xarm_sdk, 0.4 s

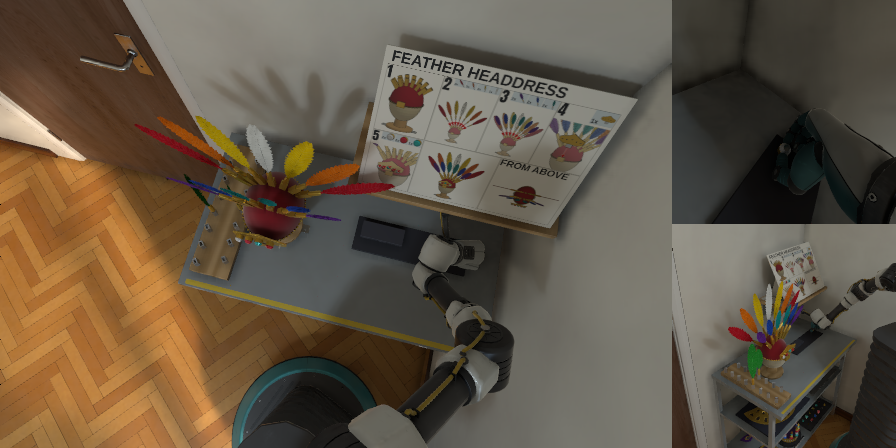R -18 -735 6, 9 -19 -98, -83 -56 4, 6, tips 18 31 106, 18 61 107, 7 44 71, -10 40 63, -21 39 56. Base. Camera 115 -297 1171, 16 -23 -96, -80 -60 1
arm.set_servo_cartesian([-17.7, -734.7, 6.3, 177.9, -12.2, -55.2])
arm.set_gripper_position(53)
arm.move_thumb(17.6, 31.4, 105.8)
arm.move_index(18.2, 61.0, 107.3)
arm.move_middle(6.6, 43.9, 70.8)
arm.move_ring(-9.8, 39.9, 62.9)
arm.move_little(-20.9, 39.2, 56.3)
base.move(0.0, 0.0, 0.0)

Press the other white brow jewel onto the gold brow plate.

arm.set_servo_cartesian([-17.9, -735.0, 18.8, 177.9, -12.2, -55.2])
arm.set_gripper_position(0)
arm.move_thumb(18.5, 35.6, 103.7)
arm.move_index(19.1, 54.6, 105.0)
arm.move_middle(6.6, 43.9, 66.7)
arm.move_ring(-9.7, 39.9, 58.9)
arm.move_little(-20.0, 40.0, 54.0)
